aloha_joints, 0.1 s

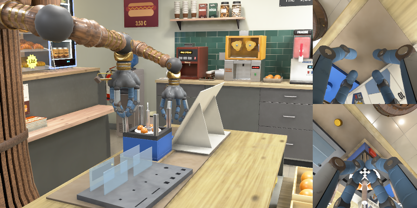R joints 40 83 -102 119 78 -83 7, 557 -99 202, 0 0 -100, 28 96 0, 11, tips 0 -15 179, 16 -1 178, 0 15 178, -15 -1 177. L joints 51 77 -106 86 77 -73 -66, 721 331 87, 0 0 -100, 27 96 -1, 54, tips 0 36 179, 37 0 179, 0 -37 179, -36 0 179. Torso joints 513. Base. Camera 890 -1460 493, -14 97 -18, 99 14 -1
[0.883, 1.341, -1.848, 1.507, 1.352, -1.283, -1.156, 0.27, 0.000, 0.036, 0.179, 0.037, 0.000, 0.179, 0.000, -0.037, 0.179, -0.036, 0.000, 0.179, 0.701, 1.449, -1.787, 2.081, 1.355, -1.446, 0.119, 0.05, 0.000, -0.015, 0.179, 0.016, -0.001, 0.178, 0.000, 0.015, 0.178, -0.015, -0.001, 0.177, 0.513, 0.000, 0.000, 0.000]

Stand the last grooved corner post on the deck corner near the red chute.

[0.883, 1.341, -1.849, 1.507, 1.352, -1.282, -1.157, 0.28, 0.000, 0.037, 0.179, 0.037, 0.000, 0.178, 0.000, -0.036, 0.178, -0.036, 0.000, 0.178, 0.700, 1.449, -1.788, 2.080, 1.355, -1.446, 0.118, 0.06, 0.000, -0.017, 0.179, 0.017, -0.001, 0.178, 0.000, 0.016, 0.178, -0.016, -0.001, 0.177, 0.513, 0.000, 0.000, 0.000]
